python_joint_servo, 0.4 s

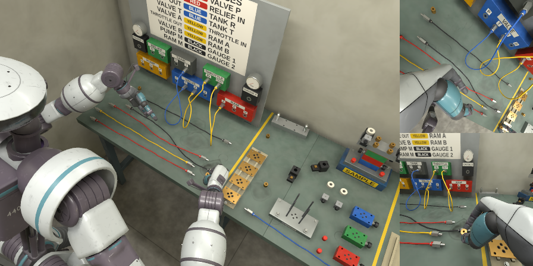R joints -12 53 11 129 45 -36 46, 509 -335 873, 23 49 -84, 97 -18 16, 2, tips 20 43 153, 24 74 155, 9 56 78. L joints 45 31 -28 121 63 -93 119, 575 14 967, -16 -90 -40, -39 -32 87, 17, tips 21 -32 153, 23 -86 156, 8 -54 93. Torso joints 499. Base. Camera -68 -651 2067, 50 32 -80, 56 -83 2
right.servo_j([-0.210, 0.928, 0.191, 2.244, 0.783, -0.620, 0.797])
right.gripper.move(0.002)
right.move_thumb(0.020, 0.043, 0.153)
right.move_index(0.024, 0.074, 0.155)
right.move_middle(0.009, 0.056, 0.078)
left.servo_j([0.787, 0.545, -0.494, 2.104, 1.099, -1.618, 2.075])
left.gripper.move(0.017)
left.move_thumb(0.021, -0.032, 0.153)
left.move_index(0.023, -0.086, 0.156)
left.move_middle(0.008, -0.054, 0.093)
torso.move(0.499)
base.move(0.000, 0.000, 0.000)

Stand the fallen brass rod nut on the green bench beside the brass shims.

right.servo_j([-0.247, 0.872, 0.228, 2.201, 0.848, -0.636, 0.900])
right.gripper.move(0.000)
right.move_thumb(0.023, 0.057, 0.149)
right.move_index(0.026, 0.059, 0.150)
left.servo_j([0.785, 0.545, -0.495, 2.101, 1.098, -1.616, 2.073])
left.move_index(0.023, -0.085, 0.156)
torso.move(0.501)
